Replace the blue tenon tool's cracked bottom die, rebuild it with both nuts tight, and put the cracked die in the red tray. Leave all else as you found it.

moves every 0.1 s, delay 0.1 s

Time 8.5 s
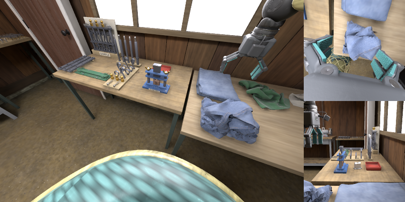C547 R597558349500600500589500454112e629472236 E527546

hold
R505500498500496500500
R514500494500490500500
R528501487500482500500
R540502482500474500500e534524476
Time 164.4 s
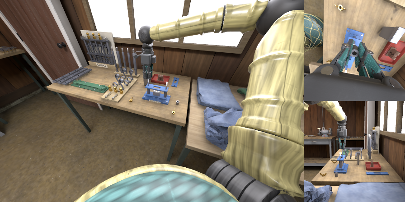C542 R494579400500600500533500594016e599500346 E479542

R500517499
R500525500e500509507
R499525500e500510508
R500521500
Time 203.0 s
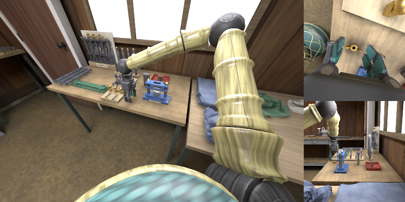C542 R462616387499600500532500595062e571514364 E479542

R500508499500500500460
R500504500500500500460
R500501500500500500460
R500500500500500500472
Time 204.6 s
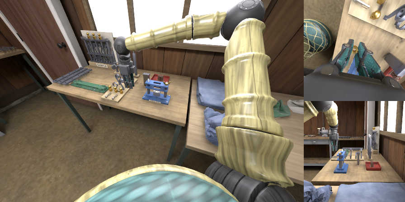C542 R465587388500600501522499598015e579505357 E479542

R536485515499466499500e534517499
R536489516500464499500e533518498
R536490515500464500500e532516496
R535490513500467500500e529515496
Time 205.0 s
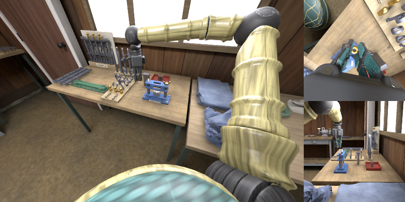C542 R480578395500600500472500596015e594511355 E479542

R531492513501470499500e525514496
R521501509500479499500
R511508505500487499500
R504510502
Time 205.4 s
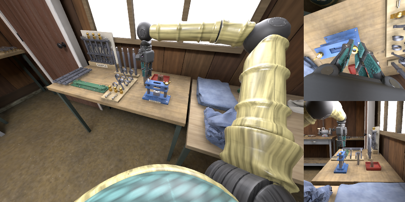C542 R493576400499600500435500576015e604517354 E479542

R501508500
R499504499
R499501499
hold
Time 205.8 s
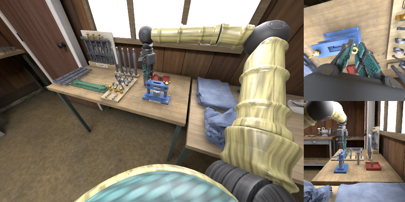C542 R495579400500600500432500573015e605518354 E479542

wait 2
R499501500
R499503500
R499504499
R499505499
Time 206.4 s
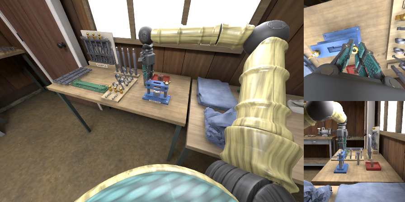C542 R494580400500600500432500573015e605519354 E479542

R500505500
R499506500
R499505500
R499505500
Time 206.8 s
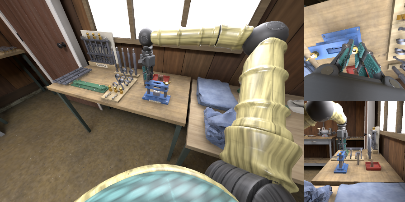C542 R494582400500600500432500573015e605519355 E479542

R499505500
R499503500
R499500500
hold
hold
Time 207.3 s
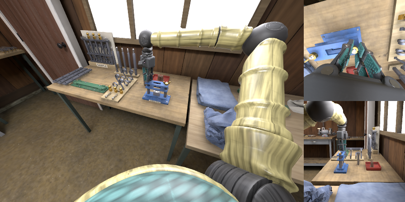C542 R494584400500600500432500573015e605519355 E479542

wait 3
R499501500500511501500
R499501500500524501500
R499502500500538500500e498492497
R499502500500548500500
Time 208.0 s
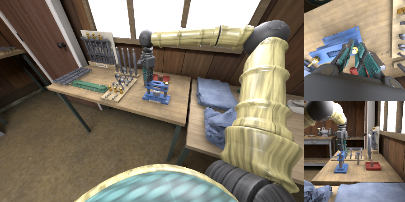C542 R494584400500600500445500584015e605518354 E479542

R499502500500552500500e496487494
R499502500500552500500
R499502500500553500500e495485494
R499502500500553500500
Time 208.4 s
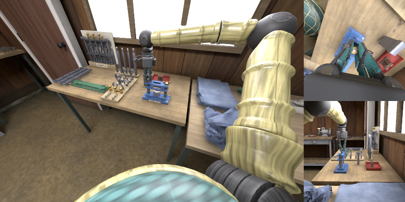C542 R494584400499600500516500599015e604512352 E479542

R499502500500553500500e493484493
R499502500500554500500
R499502500500554500500e492483492
R499502500500550500540
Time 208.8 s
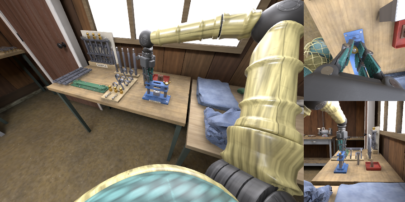C542 R494584400499600500581500558015e601505348 E479542

R499502500500531500540
R499502500500511500540
R500500500500502500533
R500498500
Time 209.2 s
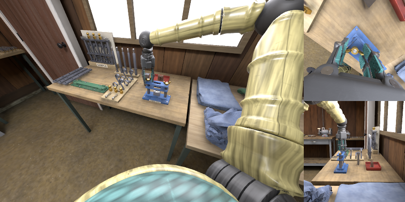C542 R494585400500600500599500515054e598500346 E479542

hold
hold
hold
R501498482e509500495
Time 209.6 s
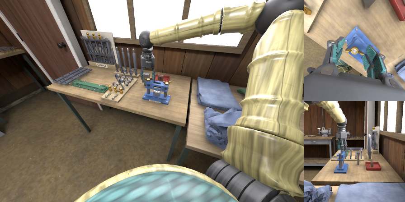C542 R494584400500600500599500514062e598500346 E479542

R500497465e512496491
R486496468e496491495
R470499482e477490504
R466502497e471494509
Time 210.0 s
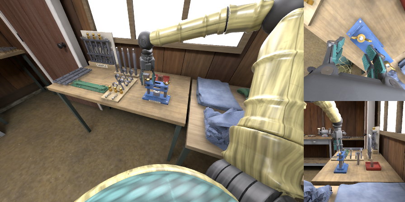C542 R492583390499600501599501515062e599498344 E479542

R473501507
R483499519
R489500531
R493501538e486509512
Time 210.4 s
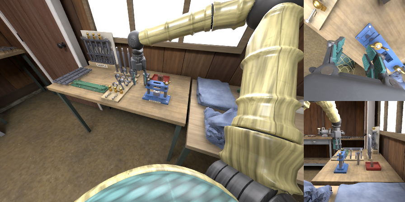C542 R481583393500600500599500514062e588496348 E479542

R498501537e490512512
R508501528
R516499517
R521500505
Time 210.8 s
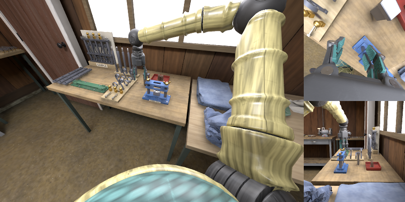C542 R481584407500600499599500514062e584500352 E479542

R522501494
R518500480e524500491
R512499468e522497489
R506499462e517494488
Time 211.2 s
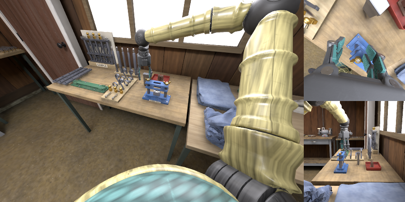C542 R489584405499600500599501515062e592500349 E479542

R501499462e512493489
R492500471e501493494
R484500482e489494500
R478500494
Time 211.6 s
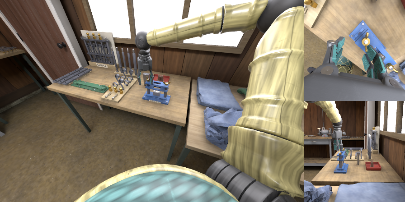C542 R489584391499600501599500515062e597498345 E479542

R476500505
R481500519
R488500531e483507512
R494500538e487511513
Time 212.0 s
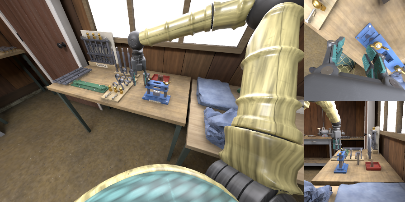C542 R481584393500600500599500514062e588496348 E479542

R498501538e489510512
R506501529e499508507
R515500518e509506501
R522500506e518504496
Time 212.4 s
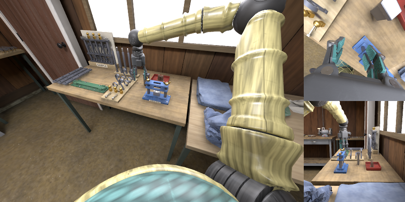C542 R480584407500600500599500514062e584500352 E479542

R523501494
R518500479
R512499467e521495488
R506499461e518495488
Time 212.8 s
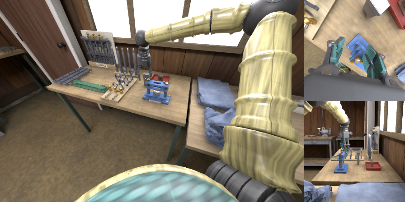C542 R489584405499600500599501515062e592500349 E479542

R502499462e512494489
R492500471e500493494
R483499482e489493500
R478500495e481495505
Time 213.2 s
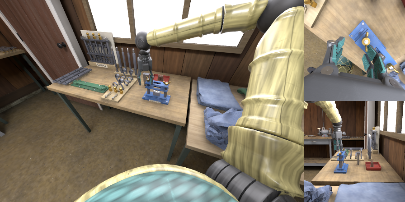C542 R489584391499600501599500515062e597498345 E479542

R477500505e478498508
R481500520e479503511
R488500532e482507512
R493501538e485508512
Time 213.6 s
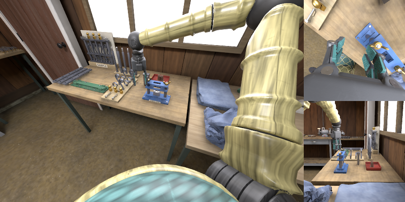C542 R481584393500600500599500514062e588497348 E479542

R498501537e489509511
R507500528
R516500517
R522500505
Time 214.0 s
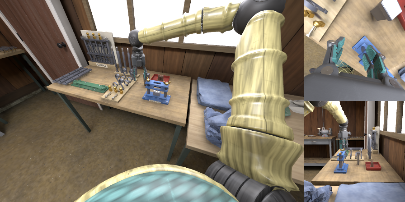C542 R481584407500600499599500515062e584500352 E479542

R522501495
R517500480e523500491
R511499467e522498489
R507499461e518495488
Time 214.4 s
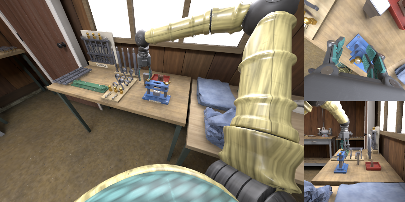C542 R489585405499600500599501515062e592501349 E479542

R502499462
R492500472
R483500482
R478500494
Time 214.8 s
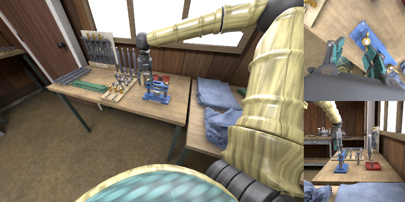C542 R489585391499600501599500515062e597498345 E479542

R477500505e479500509
R481500520e480505512
R488500532e483508513
R493500538e485509512
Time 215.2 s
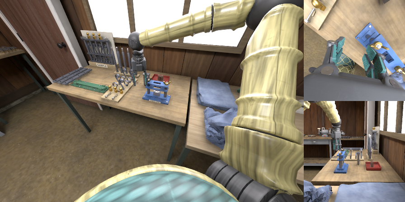C542 R481585393500600500599500514062e588497348 E479542

R498501537e488509511
R507501528e499508506
R516500517e510506501
R523500503
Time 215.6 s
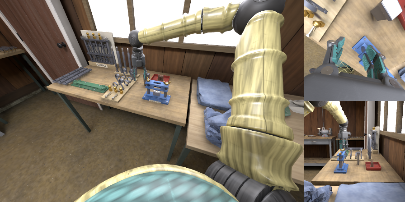C542 R481585407500600500599500515062e584501352 E479542

R526501493
R523500492
R518499494
R512500487
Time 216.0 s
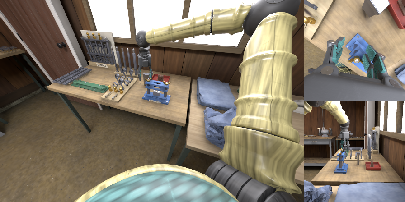C542 R490585407499600500599501514062e593501349 E479542

R508501478e515499493
R504499483
R501499494
hold
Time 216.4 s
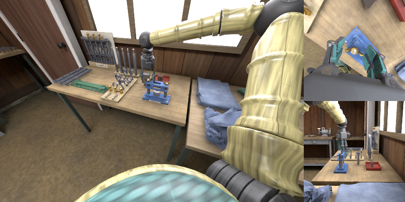C542 R494585401499600501599500515062e599501347 E479542

hold
R500500499
R500501499500497500500
R499501500500479500500
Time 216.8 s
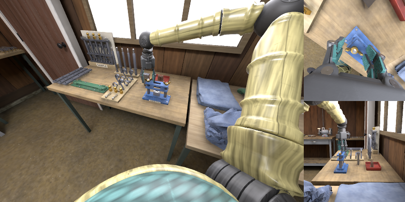C542 R494585400500600500599500515062e599501347 E479542

R499500500500459500500e507516508
R500500500500450500500
R500500500500449500500e508519508
R500499499500448500500
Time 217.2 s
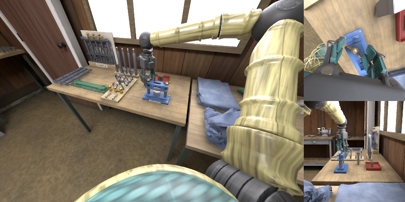C542 R494586400499600500580500560062e601506349 E479542

R499500499500448500500e506518508
R500500500500448500500
R500501500500448500500e505516507
R499499500500448500500
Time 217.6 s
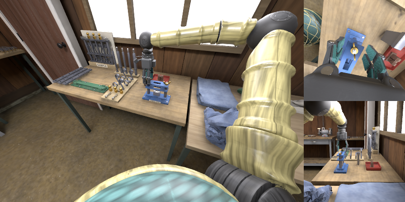C542 R494586400500600500515500599062e604513352 E479542

R499500500500448500500e504515506
R500500500500448500500
R500500500500448500500e504514505
R500499499500448500500
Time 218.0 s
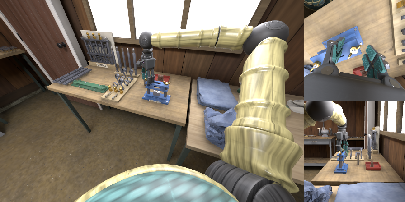C542 R494585400500600500441500581062e605519355 E479542

R499500499500449500500e503513505
R499500499500449500500
R500500500500452500460e502511504
R500500500500470500460
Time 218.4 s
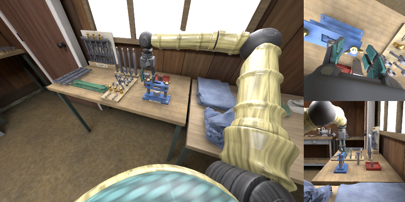C542 R494585400500600500401500516062e606524357 E479542

R500500500500489500460
R499500499500498500467
hold
hold
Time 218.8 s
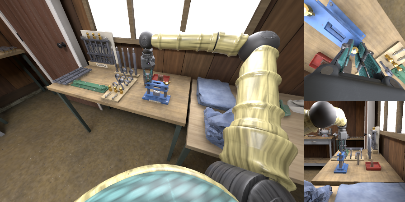C542 R494585400500600500401500489016e607526357 E479542

hold
hold
R499500500500520500500
R499500500500539500500e499492497
R499500500501546500500
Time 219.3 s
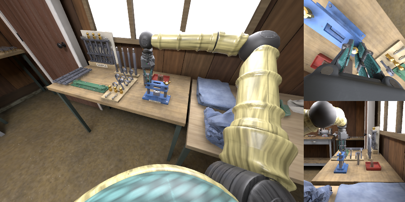C542 R494585400500600500400500500015e606525357 E479542

R499500500500546500500e498491497
R499500500500547500500
R499500500500547500500e498490496
R499500500500546500500
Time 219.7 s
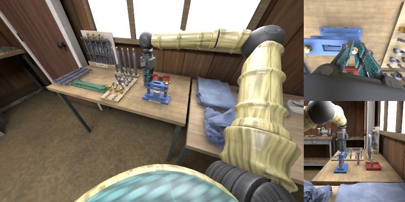C542 R494586400500600500423500564015e606521355 E479542

R499500500500546500500e497489496
R499500500500547500500
R499500500500547500500e497488495
R499500500500548500500
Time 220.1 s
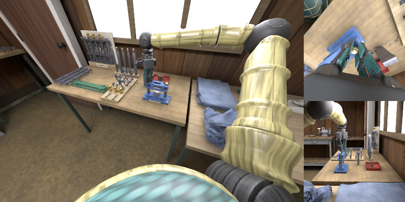C542 R494586400500600500479500598016e605516353 E479542

R499500500500547500500e496488495
R499500500500538500500
R499500500500529500500
R499500500500521500500
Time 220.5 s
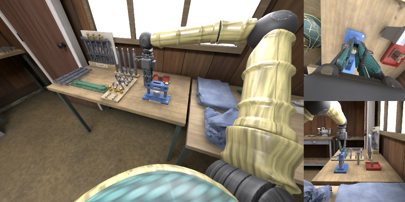C542 R494586400500600500538500593016e603512352 E479542

R499500500500515500500
R499500500500513500500
R499500500500513500500
R499500500500512500500
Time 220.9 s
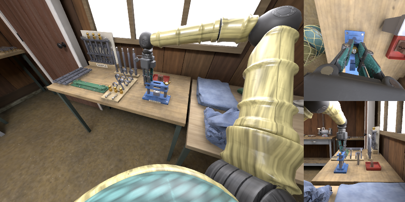C542 R494586400500600500553500585016e602510351 E479542

R499500500500512500500
R499500500500513500500e500500500
R499500500500513500500
R499500500500513500500
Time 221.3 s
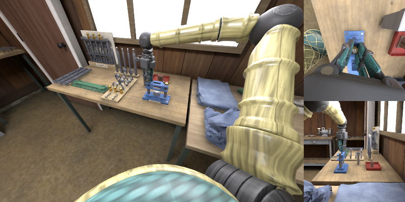C542 R494586400500600500561500579016e602509350 E479542

R499500500500514500500
R499500500500514500500
R499500500500513500500
R499500500500513500500
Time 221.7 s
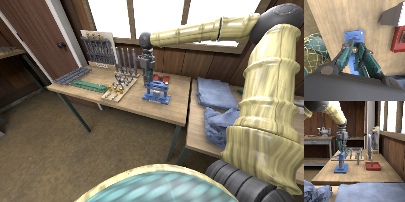C542 R494586400500600500568500573016e602508350 E479542

R499500500500514500500
R499500500500514500500
R499500500500499500500
hold
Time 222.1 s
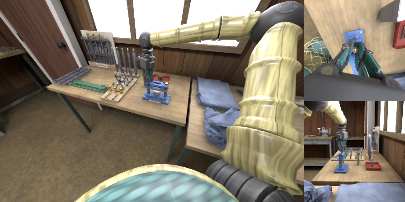C542 R494586400500600500575500566016e601507349 E479542

hold
hold
hold
R500500500500506500500
R500500500500513500500e499498499
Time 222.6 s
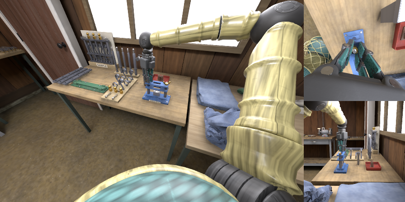C542 R494586400500600500573500569016e601507350 E479542

R499500500500518500500
R499500500500521500500
R499500500500519500500
R499500500500496500500
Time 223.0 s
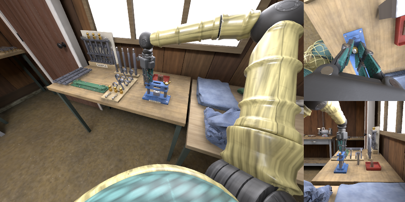C542 R494586400500600500581500559016e601506349 E479542

hold
hold
hold
hold
R500500500500491500510e503506503
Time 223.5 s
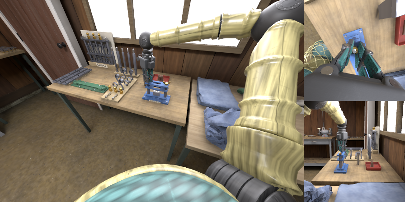C542 R494586400500600500580500560015e601506349 E479542

R500500500500485500509
R499500500500481500500
R499500500500482500538
R500500499500489500500
